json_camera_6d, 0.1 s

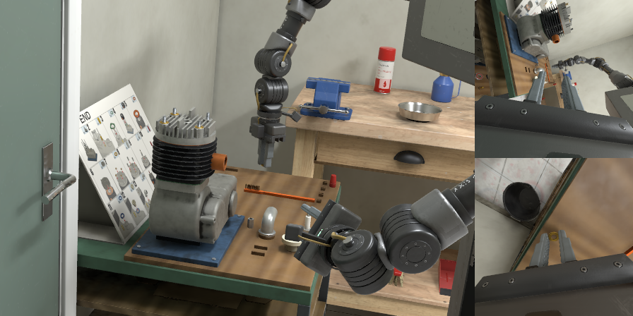R 77 10 2252, -8 95 30, 56 29 -78, 18. L 112 107 1363, -35 -23 91, 53 -84 0, 30. Base. Camera 1542, 8 -95 -31
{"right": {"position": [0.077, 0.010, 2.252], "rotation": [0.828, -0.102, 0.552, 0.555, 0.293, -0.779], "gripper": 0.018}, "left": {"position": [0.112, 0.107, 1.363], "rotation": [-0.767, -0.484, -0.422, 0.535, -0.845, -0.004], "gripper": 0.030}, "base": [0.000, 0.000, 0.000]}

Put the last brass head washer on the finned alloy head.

{"right": {"position": [0.068, -0.009, 2.207], "rotation": [0.764, -0.135, 0.630, 0.640, 0.276, -0.717], "gripper": 0.012}, "left": {"position": [0.112, 0.108, 1.362], "rotation": [-0.767, -0.484, -0.422, 0.535, -0.845, -0.004], "gripper": 0.030}, "base": [0.000, 0.000, 0.000]}
